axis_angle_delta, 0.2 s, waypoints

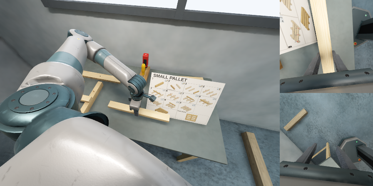R 423 -543 278, 0 0 -100, -91 41 0, 76. L 357 247 100, 0 0 -100, -93 -38 0, 45. Base. Head 37 54. Camera 113 43 729, 47 36 -81, 61 -80 0

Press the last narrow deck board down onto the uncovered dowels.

right position: 0.0 0.0 0.0
left position: -2.1 7.0 0.1; rotation: 0.92 0.30 0.26 0.2; gripper: 3.4
base: 0.0 0.0 0.0
